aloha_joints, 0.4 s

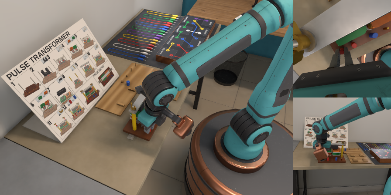R joints -16 -9 127 -11 58 -114, 528 99 31, 12 -13 -98, -70 -72 1, 14. Camera 575 638 726, -5 -71 -70, -100 8 0
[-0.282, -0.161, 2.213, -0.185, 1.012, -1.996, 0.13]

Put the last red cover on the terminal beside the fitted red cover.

[-0.281, -0.157, 2.223, -0.186, 0.998, -1.994, 0.00]
